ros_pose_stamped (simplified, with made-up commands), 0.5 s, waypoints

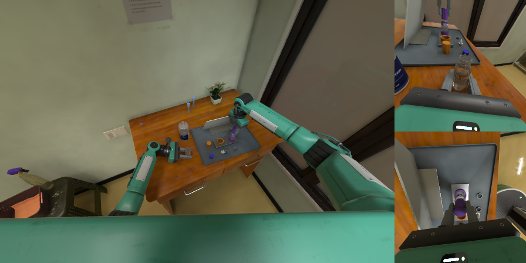R 662 -234 109, -1 0 -100, -91 -43 1, 27. L 552 35 22, 3 -94 -33, -100 -3 -1, 30. Base. Head -1 52. Camera 130 -2 776, 62 -1 -79, -2 -100 0
right_pose: {position: {x: 0.6621, y: -0.2336, z: 0.1093}, orientation: {x: 0.844, y: -0.536, z: -0.004, w: 0.005}}
right_gripper: {position: 0.0268}
left_pose: {position: {x: 0.5519, y: 0.0352, z: 0.0223}, orientation: {x: 0.585, y: -0.569, z: 0.418, w: 0.399}}
left_gripper: {position: 0.0302}
base: {forward: 0.0000, left: 0.0000, turn_left: 0.000}
head: {pan: -0.019, tilt: 0.903}

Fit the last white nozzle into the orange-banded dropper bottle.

right_pose: {position: {x: 0.6628, y: -0.2341, z: 0.1072}, orientation: {x: 0.842, y: -0.540, z: 0.000, w: 0.006}}
right_gripper: {position: 0.0428}
left_pose: {position: {x: 0.5528, y: 0.0351, z: 0.0220}, orientation: {x: 0.585, y: -0.567, z: 0.420, w: 0.401}}
left_gripper: {position: 0.0246}
base: {forward: 0.0001, left: 0.0000, turn_left: 0.000}
